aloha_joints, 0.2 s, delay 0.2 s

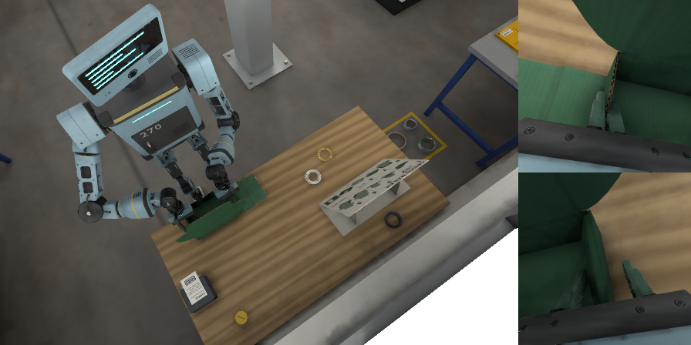R joints 55 37 -81 110 22 -77 78, 433 -145 35, 49 0 -87, -2 -100 -1, 56. L joints 20 9 -38 102 -10 -76 40, 460 89 29, 63 -1 -78, -1 -100 0, 2. Torso joints 514. Base. Camera 911 66 1435, -35 14 -93, 53 84 -7
[0.343, 0.151, -0.669, 1.788, -0.181, -1.323, 0.693, 0.02, 0.952, 0.641, -1.418, 1.918, 0.391, -1.341, 1.367, 0.51, 0.514, 0.000, 0.000, 0.000]

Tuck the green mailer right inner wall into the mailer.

[0.341, 0.152, -0.672, 1.781, -0.188, -1.314, 0.696, 0.00, 0.951, 0.637, -1.418, 1.914, 0.387, -1.346, 1.370, 0.00, 0.514, 0.000, 0.000, 0.000]
